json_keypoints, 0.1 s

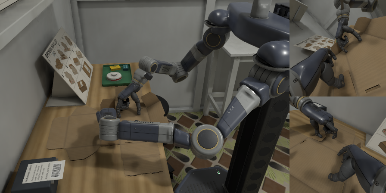R 515 -64 16, -3 35 -93, 100 9 1, 50, tips 19 2 124, 17 89 125, 6 44 73, -10 40 65, -22 39 58. L 600 28 28, 7 -42 -90, 1 91 -42, 38, tips 16 -10 113, 15 -81 113, 7 -44 74, -10 -40 66, -21 -39 60. Base. Camera 595 849 678, -14 -84 -53, -99 16 0
{"right": {"points": [518.6, -107.0, 128.0, 480.6, -67.7, 15.6, 550.1, -61.2, 16.1], "thumb": [18.8, 1.7, 123.9], "index": [16.6, 89.1, 124.9], "middle": [5.9, 43.8, 72.8], "ring": [-9.8, 40.4, 65.2], "little": [-21.6, 39.3, 58.3]}, "left": {"points": [591.7, 79.0, 136.9, 599.8, 54.6, 16.3, 599.3, 2.4, 40.6], "thumb": [16.5, -10.0, 112.7], "index": [15.2, -81.4, 112.7], "middle": [6.6, -43.7, 74.0], "ring": [-9.9, -40.0, 66.0], "little": [-21.4, -39.3, 59.8]}, "base": [0.0, 0.0, 0.000]}

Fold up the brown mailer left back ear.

{"right": {"points": [518.0, -104.0, 110.1, 479.6, -65.9, -2.3, 547.3, -59.8, -2.8], "thumb": [15.1, 3.9, 124.9], "index": [14.6, 89.5, 125.0], "middle": [6.0, 43.9, 72.3], "ring": [-9.8, 40.5, 65.4], "little": [-21.0, 39.1, 57.6]}, "left": {"points": [593.0, 78.7, 134.9, 600.8, 54.1, 14.3, 600.4, 2.2, 38.4], "thumb": [15.6, -10.6, 112.3], "index": [14.7, -81.3, 112.4], "middle": [6.6, -43.7, 74.1], "ring": [-10.0, -40.2, 65.4], "little": [-20.9, -39.3, 59.5]}}
